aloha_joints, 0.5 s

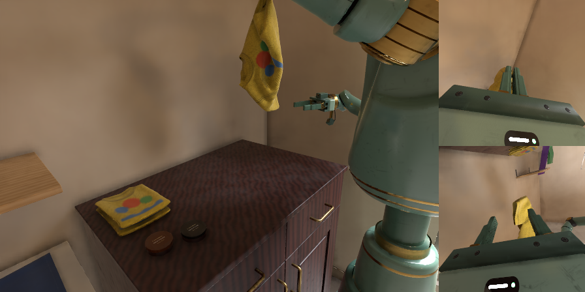R joints 6 10 22 98 125 -98 -44, 447 -234 258, 50 87 -1, -87 50 0, 66. L joints 124 31 -89 108 71 -45 -102, 483 -41 685, 70 -70 -18, -70 -71 4, 5. Torso joints 531. Base. Camera -78 726 487, 69 -63 -35, -69 -72 -6
[2.167, 0.544, -1.550, 1.892, 1.247, -0.794, -1.775, 0.05, 0.096, 0.183, 0.384, 1.704, 2.185, -1.703, -0.775, 0.60, 0.531, 0.000, 0.000, 0.000]

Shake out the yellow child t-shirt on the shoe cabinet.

[2.127, 0.553, -1.564, 1.905, 1.162, -0.835, -1.703, 0.06, 0.097, 0.208, 0.372, 1.731, 2.109, -1.690, -0.721, 0.60, 0.531, 0.000, 0.000, 0.000]
